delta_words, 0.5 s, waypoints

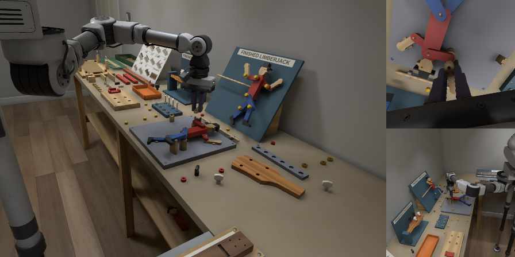R 33 328 876, 1 100 1, -92 1 39, 14. Base. Camera 440, 2 43 90, 100 -5 0

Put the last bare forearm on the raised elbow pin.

R left 1 down 6 away 3 ccw 1 close 14 B500500500
